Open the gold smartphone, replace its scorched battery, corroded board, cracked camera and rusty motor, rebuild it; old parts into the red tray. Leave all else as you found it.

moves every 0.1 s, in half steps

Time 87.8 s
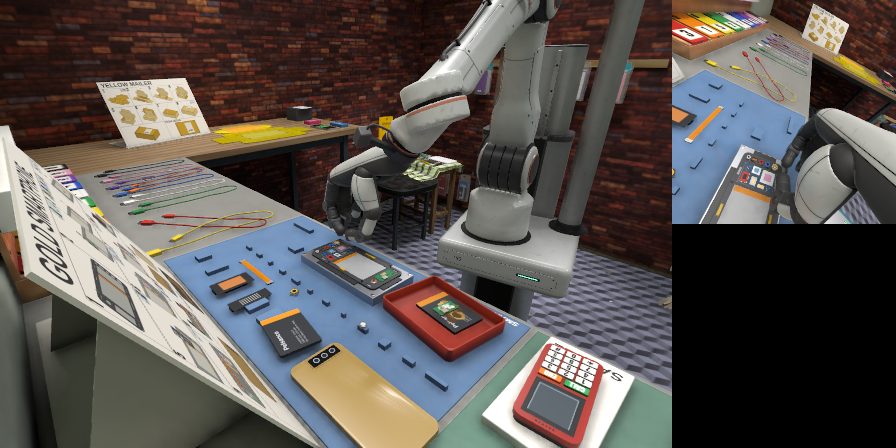C525 R502581409486598490444501583001t524550654i525583656m509561606r486557594l469556584e596475462

hold
R500500500
hold
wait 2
R500498500
R502498499
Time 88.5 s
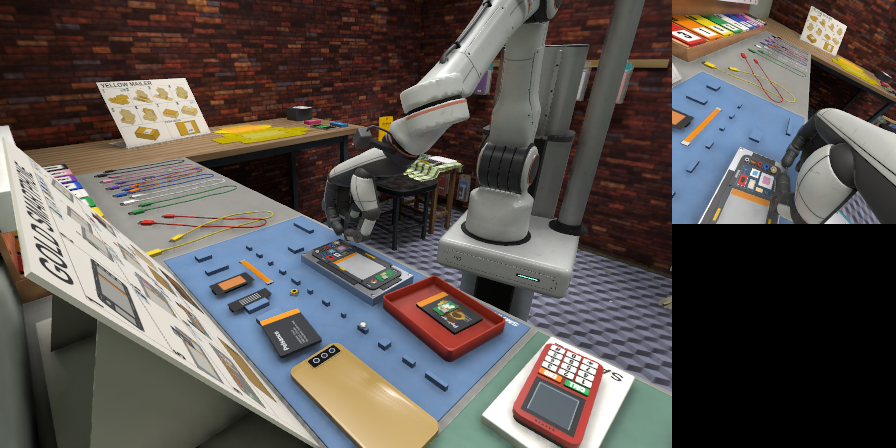C525 R502581409485598490444500583001t524550655i525584657m509561606r486557594l469556585e595475462

hold
R500500500
hold
hold
R487506500
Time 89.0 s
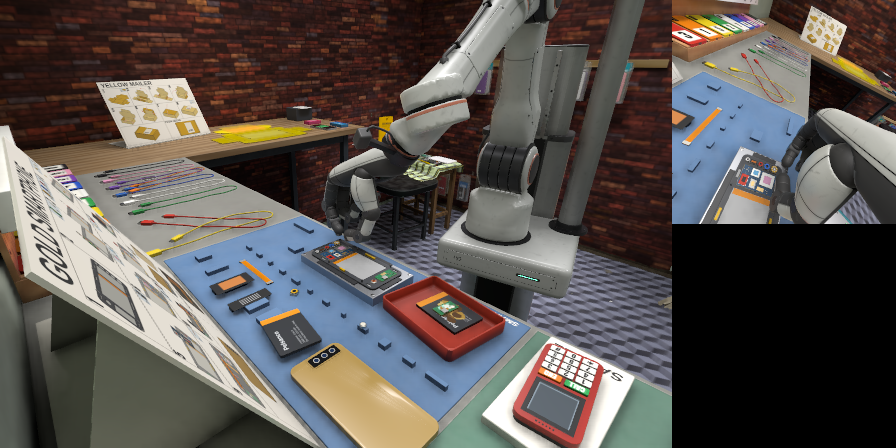C525 R502581409485598490444500583001t524550655i525584657m509561606r486557594l469556585e595475461

R476514497
R482516497
R494512500
hold
hold
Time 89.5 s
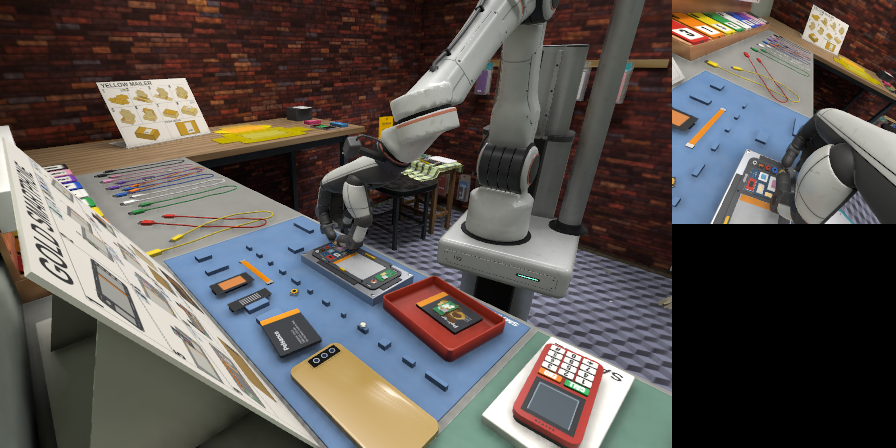C525 R498584408485598490444500583001t524551654i525584657m509561606r486557594l469556585e593475459

Rt501499501
hold
hold
hold
Rt500504501i501495500
hold
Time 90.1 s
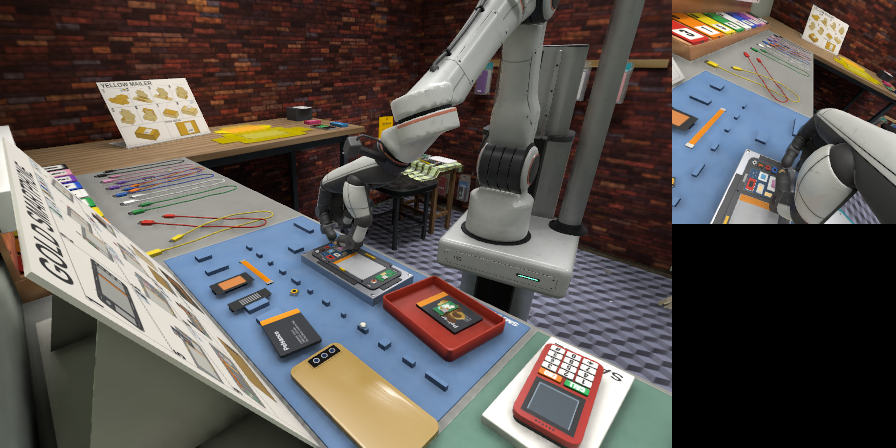C525 R499584408485598490444500583000t524551654i526583657m509561606r486557594l469556585e593475459

Ri501495500
R500504503t500499500i500499499
R500504503t500501499i500497498m500500498r500500499l501500499
Rt501503498i501496497m500499495r500500496l501500496
hold
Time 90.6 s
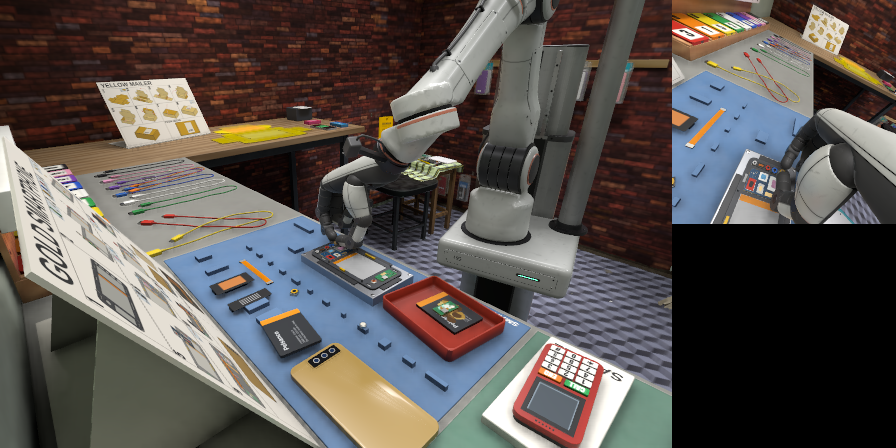C525 R498584408485598490444500583000t524552654i526580656m509561604r486557592l470556583e593475459

R500500500m500500495r500500496l501501496
R500496500m500500495r500500496l501501496
R500492500m500500495r500500496
R500488500i500496499m500500496r500501496l500501497
R500482500m500500496r500501496l500501497
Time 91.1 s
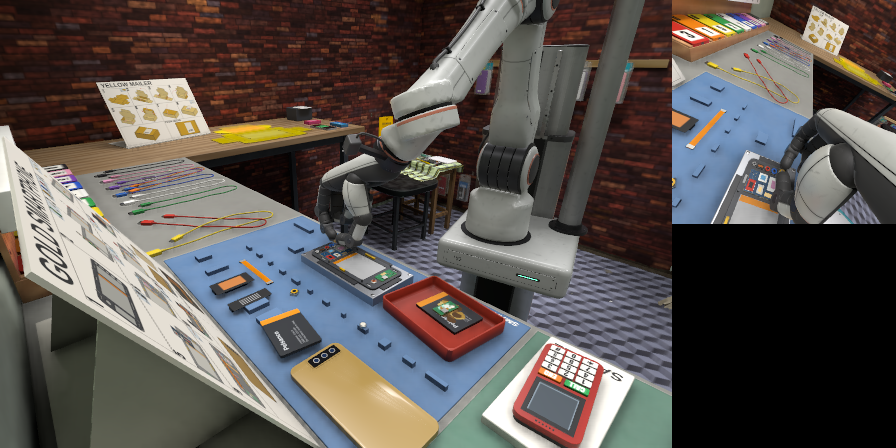C525 R498583408485598490444500583000t525552654i527580656m509561596r486557586l470557577e593475459

R501482502t500504499m500500496r500501496l500501497
R501488502
Rt501505499m500501497r499501497l500501497
hold
hold
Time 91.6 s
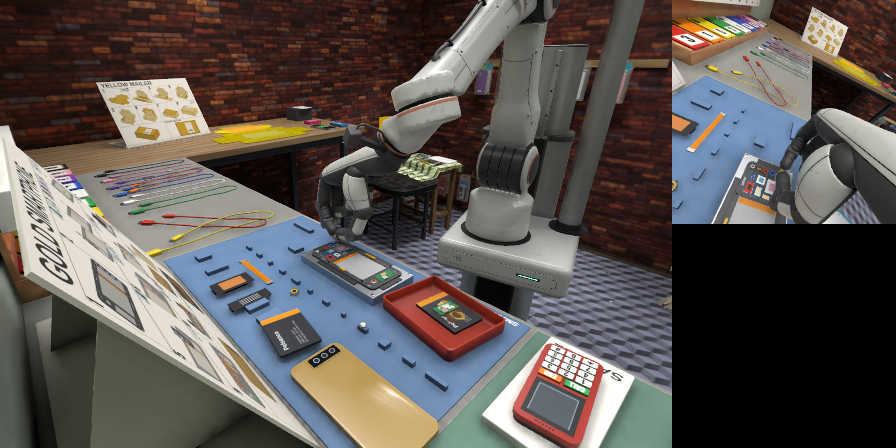C525 R498580408485598490444500583000t525552655i526580657m509562590r486558580l469559573e594475460

R508498485500502500500i501495498m500502499r500502499
R519498467500504500500
R529498445500506500500
R536498429499506498500r499502499
R541500419499506498500
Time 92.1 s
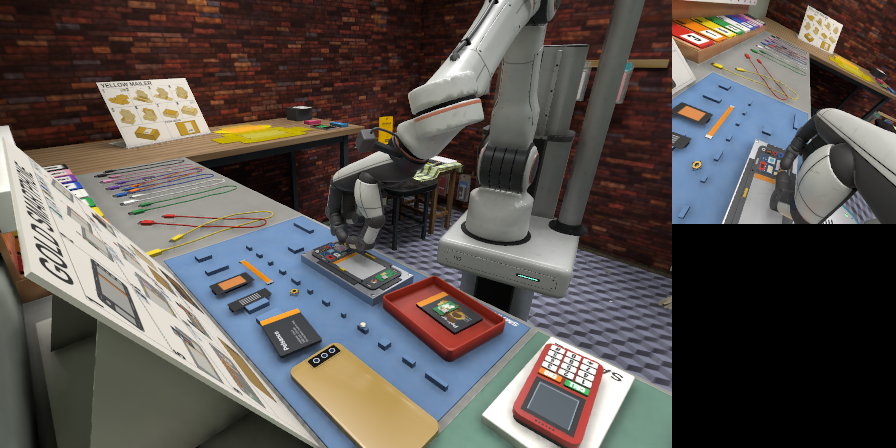C525 R504580397485598491447500585000t525552655i526579657m509564589r486560579l469559572e591476454

R546500415499506498500
R547498414499506498500
R545498414499506498500
R545500414499506498500
R545500414499506498500
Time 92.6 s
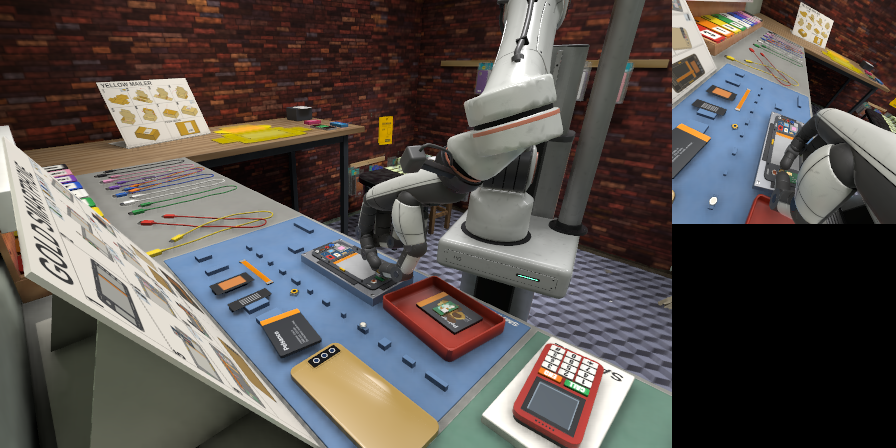C525 R517580373484598492453499588000t525552655i526579657m509564589r485561579l469559572e588481439

R544500417499506498500
R541500422499506498500
R530508440497504500500
R518516460497504500500
R508524485
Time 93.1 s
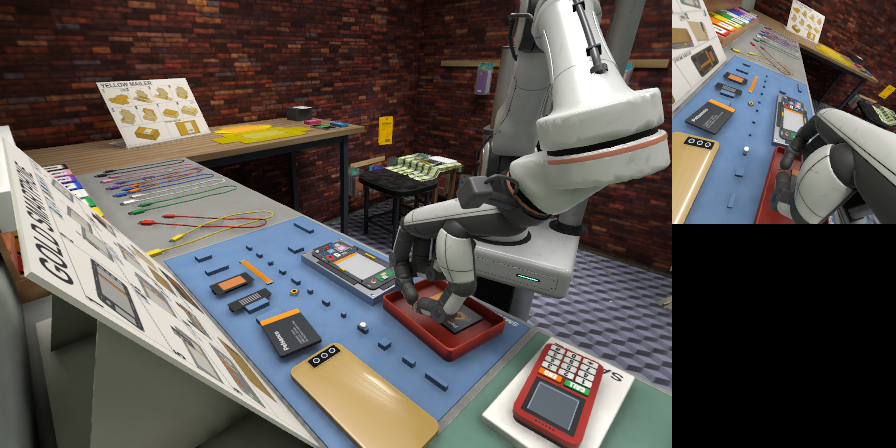C525 R526582355483598494459499591000t525552655i526579657m509564589r485561579l469559572e587488424

R503526497
R500522503
R500514503
R498506501
hold
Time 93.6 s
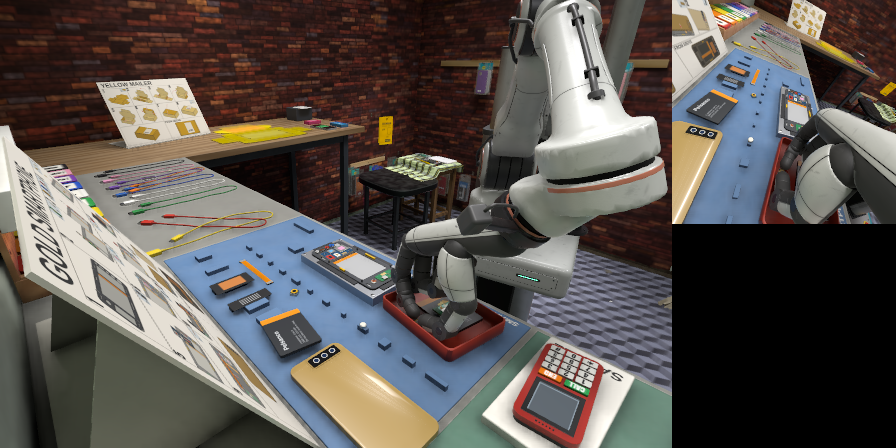C525 R526587354483598493459499591000t525552655i526579657m509564589r485561579l469559572e587489423

hold
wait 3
R500498503
hold
hold
R500498503t500503499i500498499
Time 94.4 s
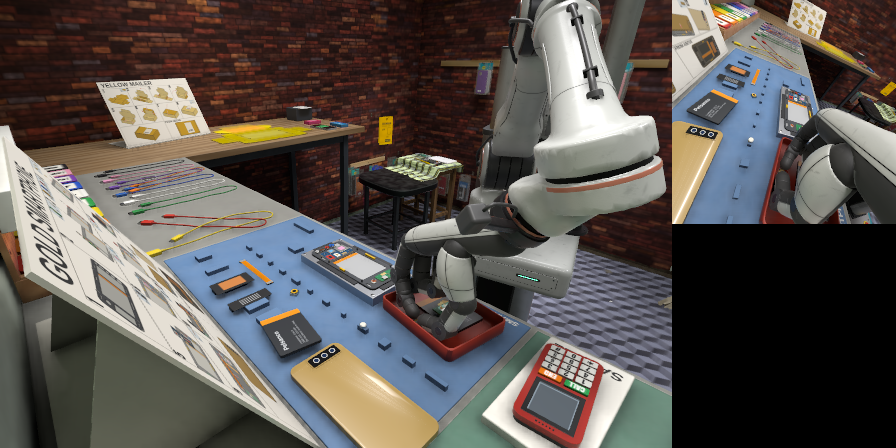C525 R526587354483598493459500591000t525552655i526579657m509564589r485561579l469559572e587489423

Rt500499500i500499500
Ri500501500
Rt500498500i500502500
Rt500497500i499505500m500499502r500499502l500499502
Rt500498500m500499508
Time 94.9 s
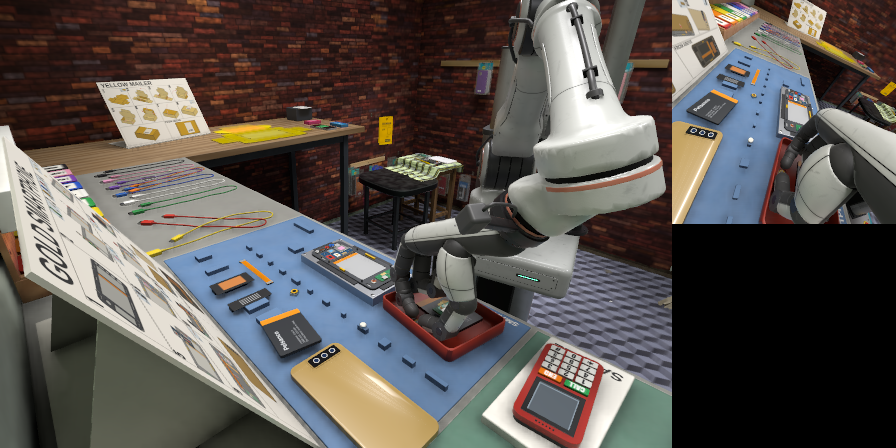C525 R526587354483598493459500591001t525550655i526582657m509563590r485561580l469559572e587489423

Ri500502499m500499508r500497509l500499506
Ri500500499m499500509r500498506l502496506
R500496503t500501500m500500503r501496506l501498507
R500492503m500500503r500498505l501499506
R500482503m500500503r500499504
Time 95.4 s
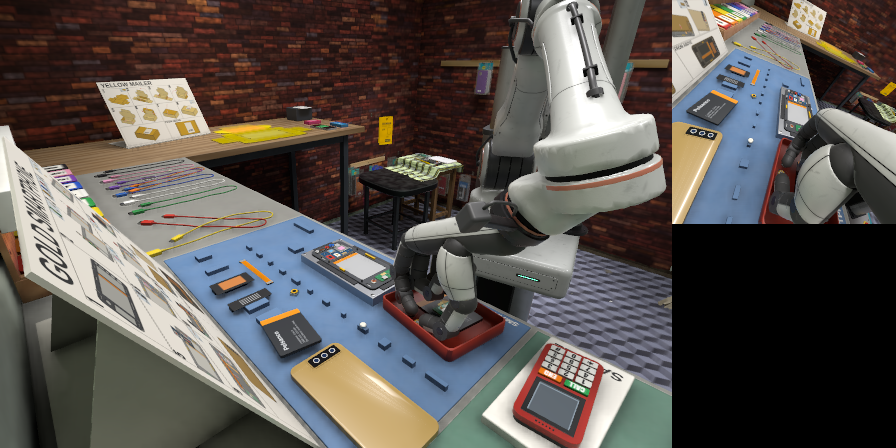C525 R526587354483598493458500591002t525550655i525584657m509562600r486556589l469556582e587489423

R500468503
R500470503m500500503r500501502l501500501
R501484502m500500503r500501502
Rr500501502
hold
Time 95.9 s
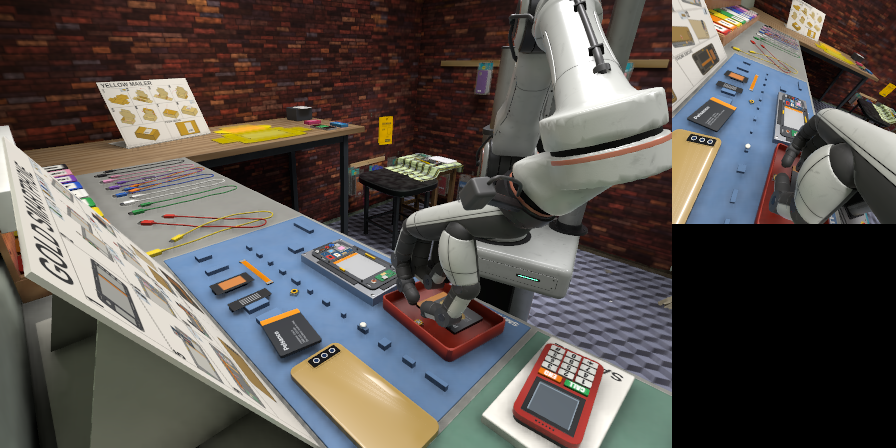C525 R526582354483598493459500591002t525550655i525584657m509562605r486557593l470556584e587488424

hold
R484492512500490500500
R466486522500480500500
R444488536499472498500
R423494545499468498500
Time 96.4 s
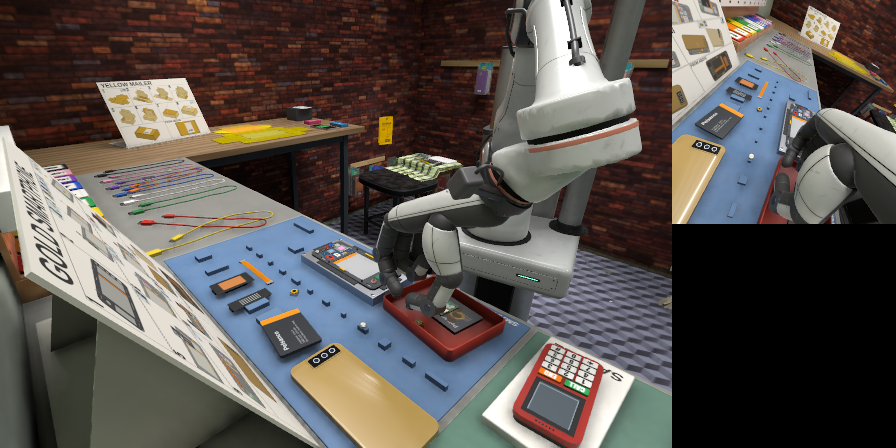C525 R519580358485598491447500585002t525550655i525584657m509562605r486557594l470556584e587485430

R411496550500468500500
R407496551500468503500
R405498556500466503500
R408500553498466501500
R414506551500466503500
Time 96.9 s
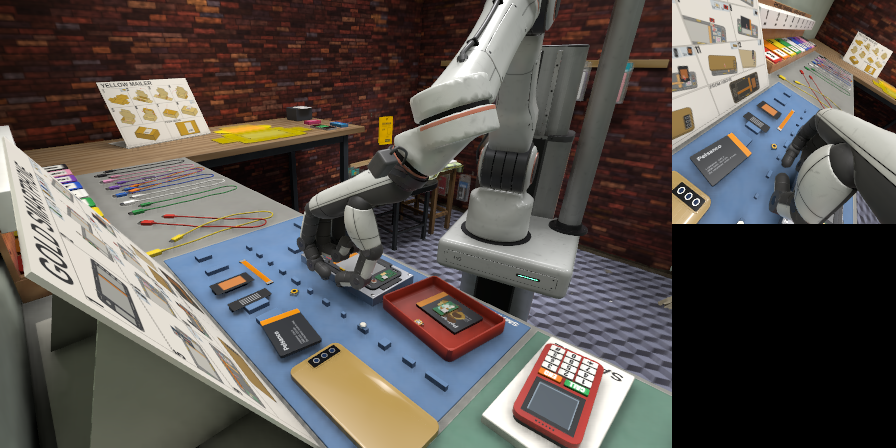C525 R494580372490599487422501563002t525550655i525584657m509562605r486557594l470556584e584480443

R429514540500470503500
R453524528500474503500
R478526514498480504500
R494516505498488504500
hold
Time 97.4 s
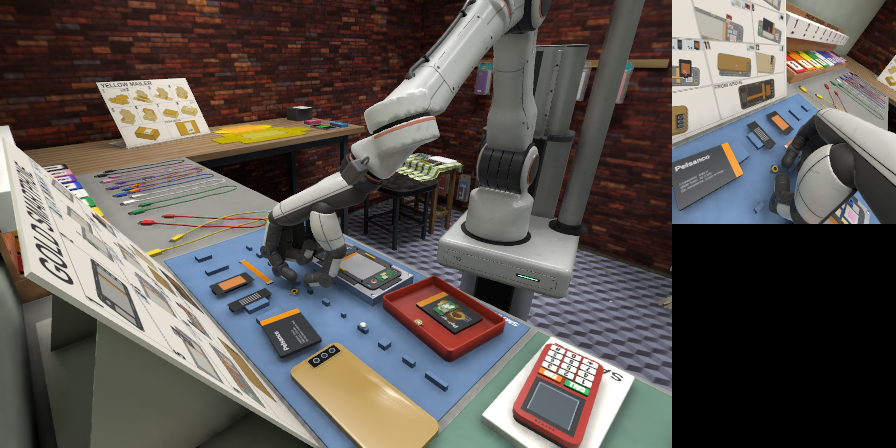C525 R484586377493598484410500544002t525550655i525584657m509562605r486557594l470556584e583479447

hold
hold
R490506495500498500500
R482512489500496500500
R486512493
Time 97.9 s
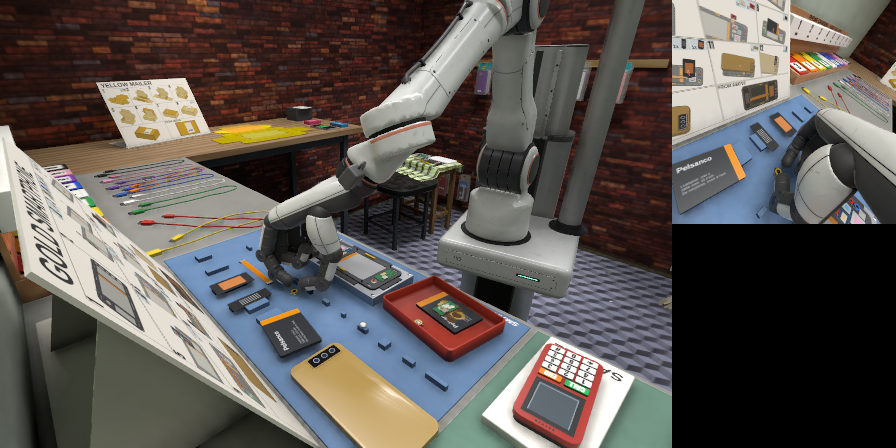C525 R481587376493598484410500543002t525550655i525584657m509562605r486557594l470556584e581480446

R496508498
R501504502
hold
R501502502
Rt499499500
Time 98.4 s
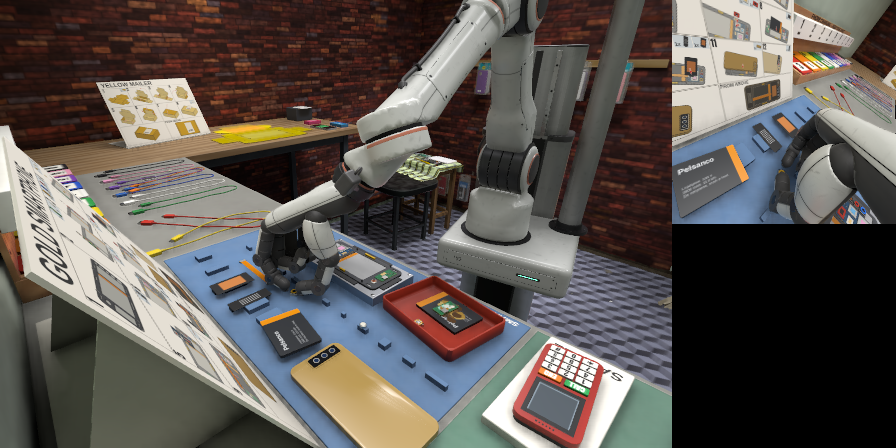C525 R481588376493598484410500543001t525551655i525584657m509562605r486557594l470556584e580481445

Rt499502500i500497500
Rt500504500i501495500
hold
Rt500504500i501495500
Rt500500499i500499499
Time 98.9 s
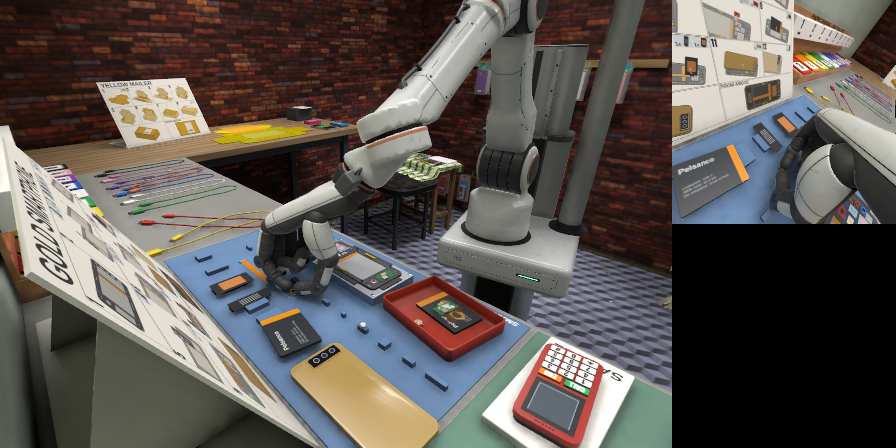C525 R481588376493598484410500543000t525553655i526580658m509562605r486557594l470556584e580481445

Rt500502498i500497497m500500498r500500497l500500498
Rt500503498i501496497m500499495r500500496l501500496
R501498502r500500496
R500494503m500500495r500500496l501501496
R500490503i500496499m500500495r500500496l501501496
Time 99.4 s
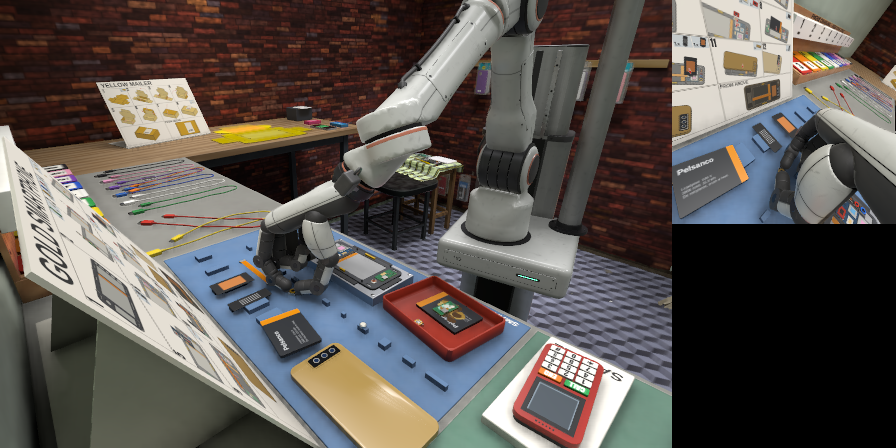C525 R481588376493598484410500543000t525552654i527580656m509562599r486557588l470556579e580481445

R503484503500502500500t500502499i500498499r500501496
R507474508500510500500m500501497l500501498
R511464519500518500500t500502499r499502499
R526468546500526500500m500501500
R540478574500532500500
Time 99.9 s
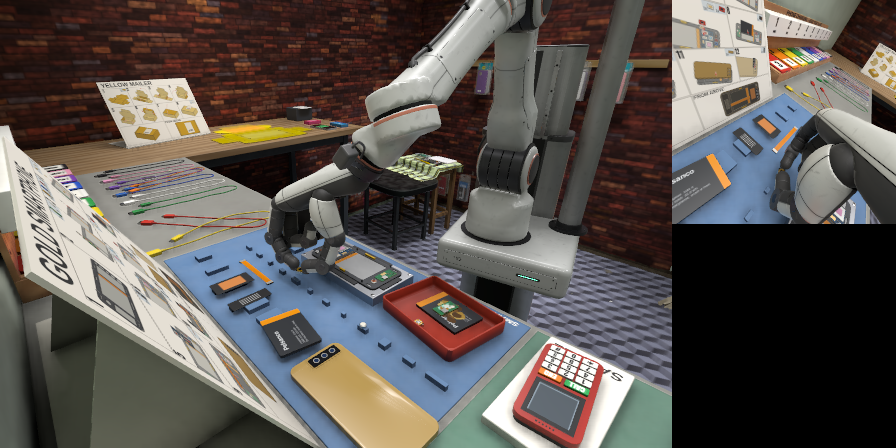C525 R485581383490598485418500557000t525552654i526580656m509563595r486558585l470558577e584479448

R547490589500532500500t500503499r500501499
R550496592502532499500i500497499m500500499l500500499
R547500589502534499500t500504498m500500497r500501497l500501498
R541502578502532499500i500496498m500501496l500501498
R530504556502526499500m500501496r500501497l500501498
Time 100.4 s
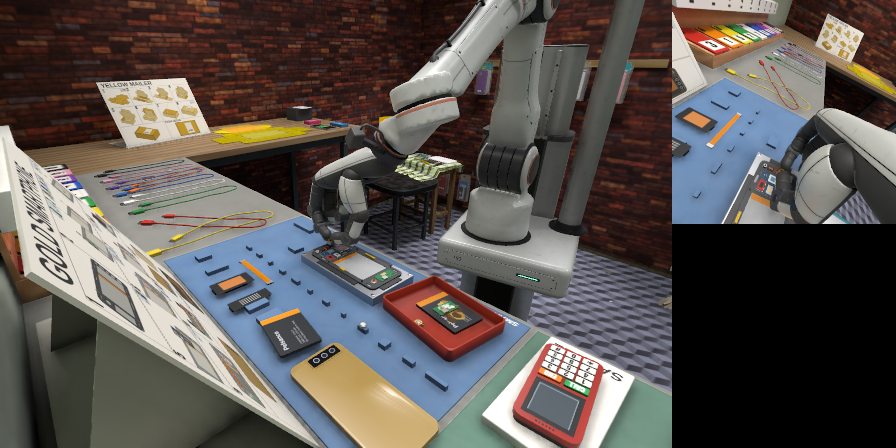C525 R497580405485598487438501579000t524552654i526580657m509563592r486559582l469559575e593475460

R519506534503520497500t501505498r500501497l500501498
R510506518503512497500m500500498r499502498
hold
Rt501504498
Rt500503499i500497499m500500502r500499501l501499501
